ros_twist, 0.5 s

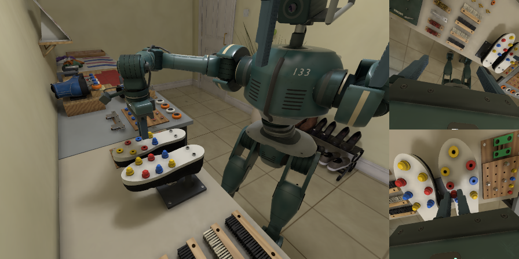R 462 -259 202, 0 1 -100, -27 -96 -1, 15. L 471 152 481, 0 0 -100, 0 -100 0, 110. Base. Camera 728 203 527, -63 -58 -52, -68 74 1

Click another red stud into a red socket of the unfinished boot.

right_twist: {linear: {x: 0.014, y: 0.010, z: -0.008}, angular: {x: 0.00, y: 0.00, z: 0.00}}
right_gripper: {position: 0.000}
left_twist: {linear: {x: 0.000, y: 0.000, z: 0.000}, angular: {x: 0.00, y: 0.00, z: 0.00}}
left_gripper: {position: 0.110}
cmd_vel: {linear: {x: 0.000, y: 0.000}, angular: {z: 0.000}}
